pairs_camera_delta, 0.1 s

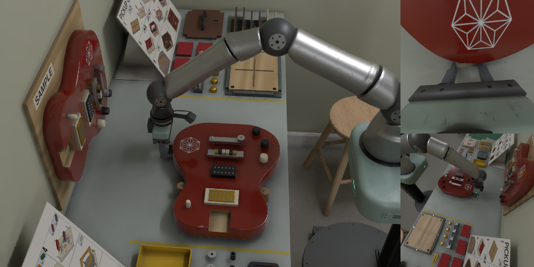R -110 45 1651, 1 71 70, -9 70 -71, 49. Base. Camera 1207, -2 -71 -70

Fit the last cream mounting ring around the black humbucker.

position x=+2 y=-13 z=+13 grip=-10 | base forward=+0 left=+0 turn_left=+0.0
